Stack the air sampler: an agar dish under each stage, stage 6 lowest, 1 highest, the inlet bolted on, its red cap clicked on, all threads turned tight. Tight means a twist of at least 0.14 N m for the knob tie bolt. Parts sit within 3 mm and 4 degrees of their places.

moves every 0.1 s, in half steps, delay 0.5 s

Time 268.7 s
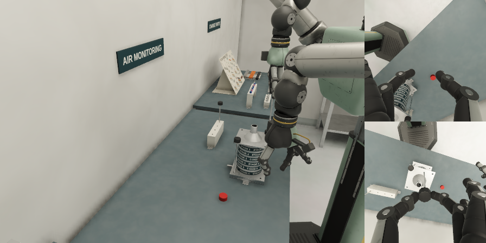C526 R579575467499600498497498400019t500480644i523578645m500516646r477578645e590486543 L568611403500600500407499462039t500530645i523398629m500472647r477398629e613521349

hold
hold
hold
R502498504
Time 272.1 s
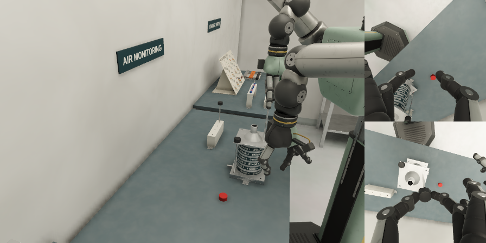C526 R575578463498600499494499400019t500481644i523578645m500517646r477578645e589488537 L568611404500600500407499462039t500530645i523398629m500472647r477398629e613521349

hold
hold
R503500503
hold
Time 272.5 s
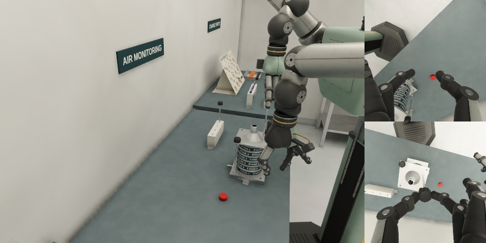C526 R575578463498600499494499400019t500481644i523578645m500517646r477578645e589488537 L568611403500600500407499462039t500530645i523398629m500472647r477398629e613521349

hold
hold
R507498495497500500500
R512498489493500502500
R512502489494500501500
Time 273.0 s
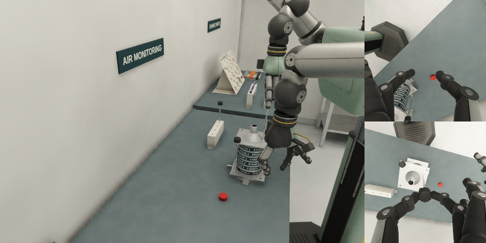C526 R575578463498600499494499400019t500481644i523578645m500517646r477578645e589488537 L568611404500600500407499462039t500530645i523398629m500472647r477398629e613521349

R508506493
R504508498t500517493m500472487
R503508500
R503510503
R503508503
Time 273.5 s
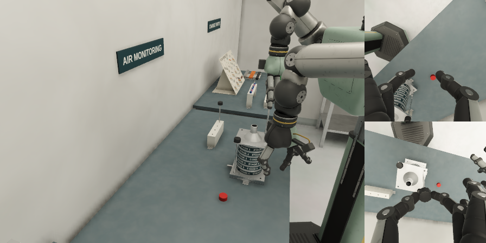C526 R576579461497600496494496400019t500481644i523578645m500517646r477578645e588489537 L568611404500600500407499462039t500530645i523398629m500472647r477398629e613521349

R503508503
R503506503
R503504503
hold
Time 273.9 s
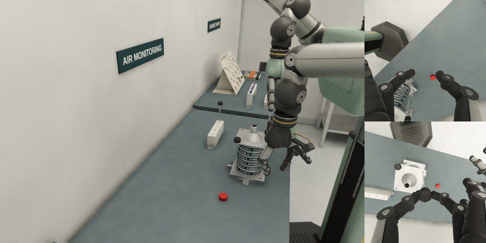C526 R577581460498600496494496400019t500481644i523578645m500517646r477578645e587490536 L567611403500600500407499462039t500530645i523398629m500472647r477398629e613521349

hold
hold
R503510503
R503526503499500502500
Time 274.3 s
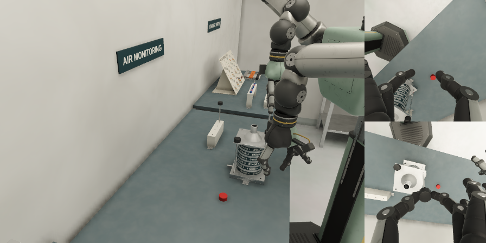C526 R577582460498600496494496400019t500481644i523578645m500517646r477578645e587491536 L568611404500600500407499462039t500530645i523398629m500472647r477398629e613521349

R503548503
R503570503500500503500e477530484
R503584503e474538479
R504584501e472544480
R503570503e477540484
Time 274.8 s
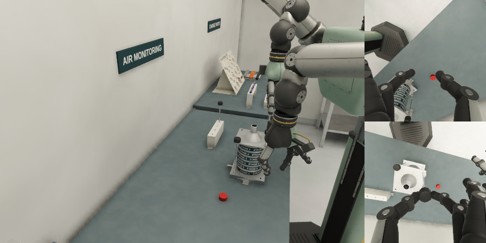C526 R577584460497600496494496400019t500481644i523578645m500517646r477578645e585492536 L568611404500600500407499462039t500530645i523398629m500472647r477398629e613521349

R503554503
R503536503
R503520503
R500508503
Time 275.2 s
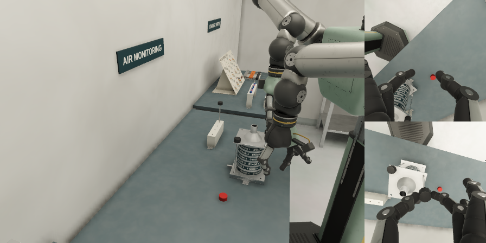C526 R577600460496600496494496400019t500481644i523578645m500517646r477578645e580500532 L567611404500600500407499462039t500530645i523398629m500472647r477398629e613521349

hold
R502498501
hold
hold
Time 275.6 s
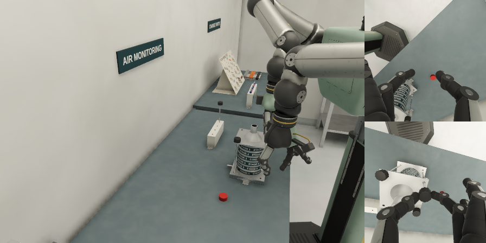C526 R577611460496600496494496400019t500481644i523578645m500517646r477578645e577505530 L567611404500600500407499462039t500530645i523398629m500472647r477398629e613521349

hold
R503506503498500499500
R502516504
R502520504498500499500
R503520503
R502518501
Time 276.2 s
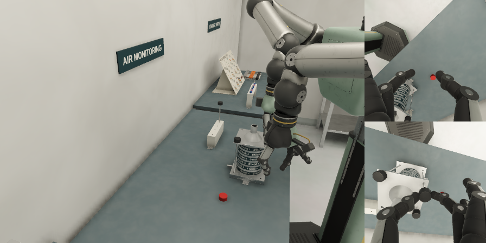C526 R577612460496600496495496400019t500481644i523578645m500517646r477578645e577506530 L568611404500600500407499462039t500530645i523398629m500472647r477398629e613521349

R502516501
R503512503
R503508503
R502508504
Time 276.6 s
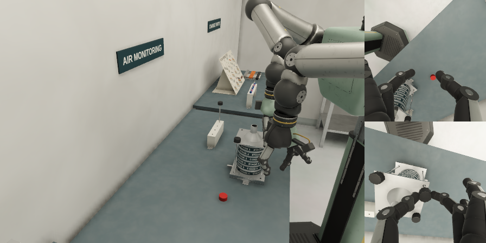C526 R577616460497600495495495400019t500481644i523578645m500517646r477578645e575509530 L567611404500600500407499462039t500530645i523398629m500472647r477398629e613521349

R502508504
hold
hold
hold
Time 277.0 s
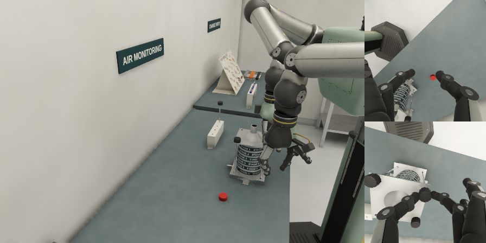C526 R577619460497600495495495400019t500481644i523578645m500517646r477578645e575511529 L568611403500600500407499462039t500530645i523398629m500472647r477398629e613521349

R503502500
R502506501500502500500
R502506501500504500500
R503506503500508500500
R503504503500520500500e499504494
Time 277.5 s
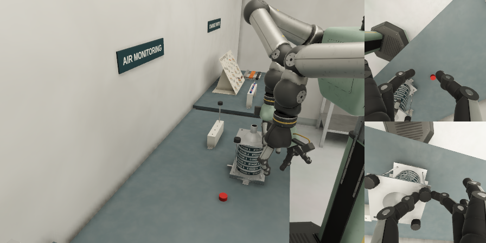C526 R577620460497600495495495400019t500481644i523578645m500517646r477578645e574511529 L568611404500600500407499462039t500530645i523398629m500472647r477398629e613521349

R502502501500530500500
R502500501500536500500
R502500501500536500500
R502500501500538500500
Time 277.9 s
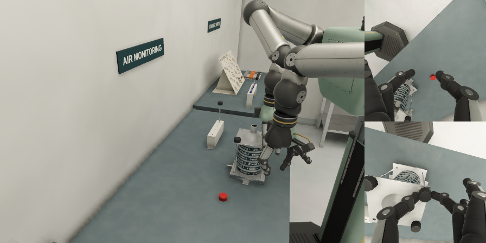C526 R577622460497600495491495401019t500480644i523578645m500517646r477578645e574513528 L567611404500600500407499462039t500530645i523398629m500472647r477398629e613521349

R502500501500538500500
R502500501500536500500e498506496
R502500501500536500500
R502500501500538500500
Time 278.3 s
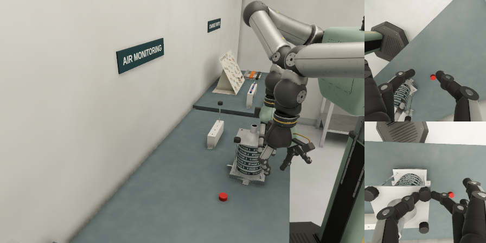C526 R577622460496600496467495406019t500480644i523578645m500517646r477578645e573514528 L568611404500600500407499462039t500530645i523398629m500472647r477398629e613521349

R502500501500534500500
R502500501500520500500
R502500501500508500500
hold
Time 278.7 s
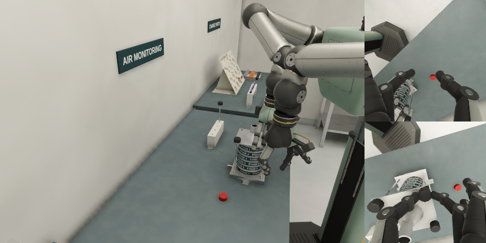C526 R577622460495600497445495416019t500480644i523578645m500517646r477578645e573515527 L568611404500600500407499462039t500530645i523398629m500472647r477398629e613521349

hold
Rt500513496m500478491
Rt500504499m500492498
R502498501t500499500m500500501
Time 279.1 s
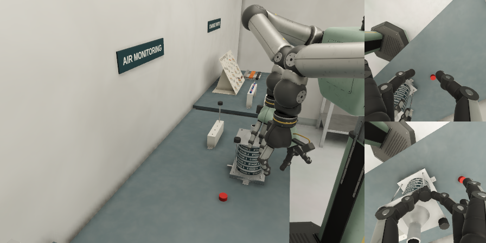C526 R577622460494600498430495429019t500480644i523578645m500517646r477578645e572517527 L568611404500600500407499462039t500530645i523398629m500472647r477398629e613521349

R502498501m500501500
R502492501t500500499
R502484501t500500499m500501499
R503476503t500498499m500503499
R503468505500498500500t500493500i500508496m500508500r500508496e508476506 L503498505
R502458517500492500500t500489501i500514492m500511500r500514492 L509498518
R500450531500486500500t500491501i500514492m500510500r500514492 L516498531
R499444556500480500500i500513491m500506500r500513491 L524496550498498499500
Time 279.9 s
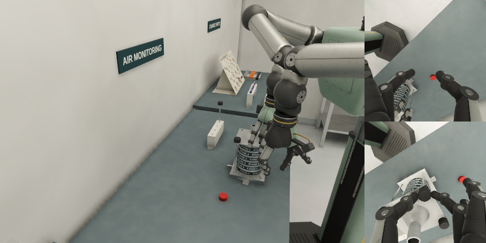C526 R577621460495600498430495429023t500478644i523578645m500519647r477578645e573516527 L567611403500600500407499462039t500530645i523398629m500472647r477398629e613521349

R495442576503474500500i500510493r500511492 L530496568
R490452592503470500500i500508494r500509493e524464589 L536498583e459480541
R486466600501468498500r500507495e527474597 L539498591501500498500e453476549
R482482601501468498500i500504497r500504497e524490597 L543496594e449480557
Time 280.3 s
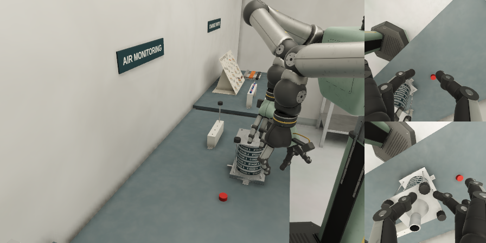C526 R577614462495600498432495426037t500471644i523587640m500526646r477587641e575510532 L568611405499600500407499462039t500530645i523398629m500472647r477398629e612520350

R478494600503470500500i500503497e524500591 L542498591e451484561
R475506601503470500500i500503498e526510588 L539500583
R472514601503468500500r500501499e527516584 L533498570
R473520599503466500500e528520580 L524498553
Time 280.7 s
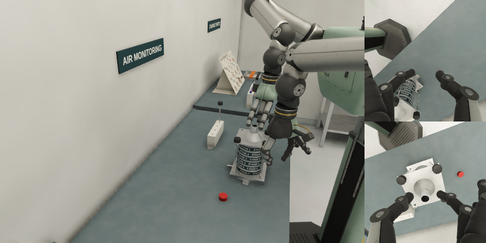C526 R575603479495600498448496414044t500468645i523598632m500530646r477599632e580502552 L575611420500600499408500461039t500530645i523398629m500472647r477398629e603516359

R473522599503466500500r500503497e530520574 L519498536
R472520598503466500500e533522573 L512498517
R472518598502466501500e536524567
R472518598502466501500r500503497e538522561
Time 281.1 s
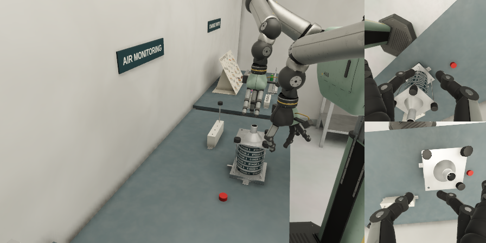C526 R570602500497600498470497405045t500468645i523603629m500530646r477600631e586504572 L583611438500600499408500461039t500530645i523398629m500472647r477398629e593512372

R473514597503466500500
R473512599503464500500
R473510599502464501500
R473512599502464501500e537518537
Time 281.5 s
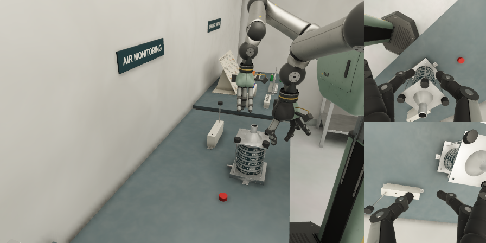C526 R563607522498600499495499400045t500468645i523603629m500530646r477601631e593509589 L586611445500600500408500461039t500530645i523398629m500472647r477398629e590511377

R474512595503464500500e529514528
R476512586503466500500e521514522
R481512575503472500500e515520520
R486510556502478501500e509526515
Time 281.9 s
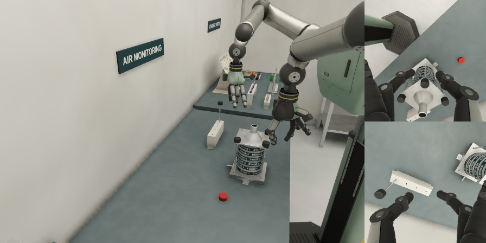C526 R557611544499600499521499402045t500468645i523603629m500530646r477600631e603514601 L586611445500600500408500461039t500530645i523398629m500472647r477398629e591511376

R491506536500484500500e504518508
R496502517e499506502
Re494500498
hold
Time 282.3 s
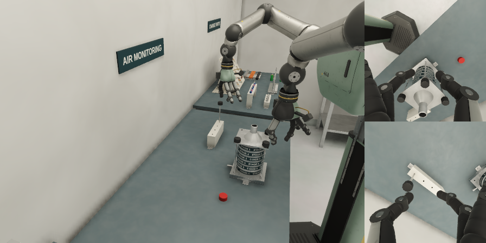C526 R552614564500600499545499411045t500468645i523603629m500530646r477600631e609518607 L586611445500600500408500461039t500530645i523398629m500472647r477398629e591511376

hold
hold
hold
R503496497
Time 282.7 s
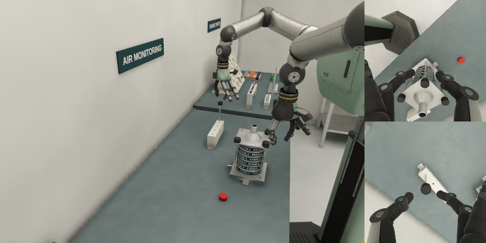C526 R550615572500600499553499415045t500468645i523603629m500530646r477600631e610521609 L586611445500600500408500461039t500530645i523398629m500472647r477398629e591511376

R502496494
hold
hold
R503498497
hold
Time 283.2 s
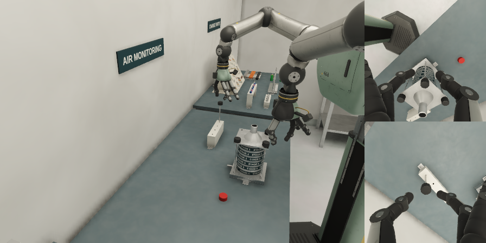C526 R550615571500600499553499415045t500468645i523603629m500530646r477600631e609521609 L586611445500600500408500461039t500530645i523398629m500472647r477398629e591511376

R501502498t500502500m500498500r500502498
R500516497498500499500t500505500m500495500
R500528497497500497500t500508500m500492500
R500530497t500511500m500489500
R501526498t500511500m500489500e490520500
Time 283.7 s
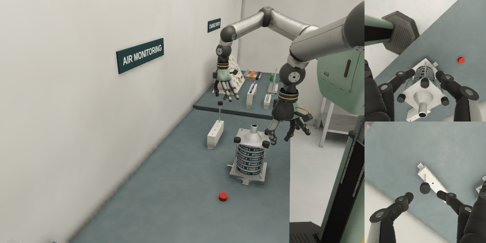C526 R550615571500600499553499415045t500468645i523603629m500530646r477600631e609520608 L586611445500600500408500461039t500530645i523398629m500472647r477398629e591511376

R503518500t500503500m500499500e493522502
R503510500t500506498i500499501m500492497r500502498e494516501
R503504497t500511496i500496504m500482493r500499501
R503502497t500518493i500493506m500472487r500496503
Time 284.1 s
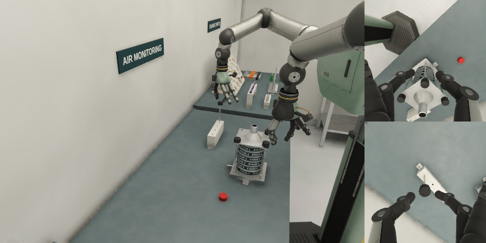C526 R549620570502600498553497415032t500474645i523603629m500523646r477600632e607523608 L586611445500600500408500461039t500530645i523398629m500472647r477398629e591511376

Ri500492506m500474488r500494505
Ri500493505r500493505
Ri500494505r500493505
R503500500i500493504
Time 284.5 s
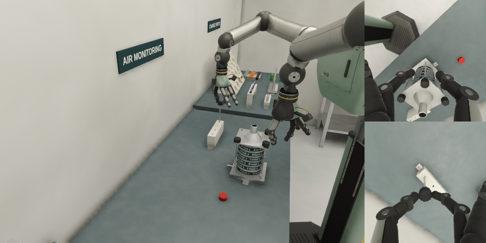C526 R549623570502600498553497415022t500479644i523602629m500519646r477599632e607526609 L586611445500600500408500461039t500530645i523398629m500472647r477398629e591511376

Ri500493504r500495503
R503496500t500517493i500493504m500475489r500496503
R503482500i500493504r500496502
R501462498i500493504r500497502
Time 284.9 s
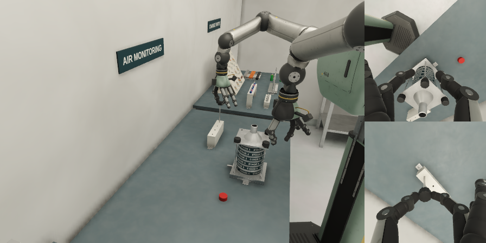C526 R549623570501600498553497415019t500480644i523593637m500517645r477592638e607526609 L586611445500600500408500461039t500530645i523398629m500472647r477398629e591511376

R503440497i500494503r500499500e503472493
R503422493503498500500i500496502r500498501e504458488
R506414479503488500500e500458484
R511416460503476500500i500498501r500497501e495458481
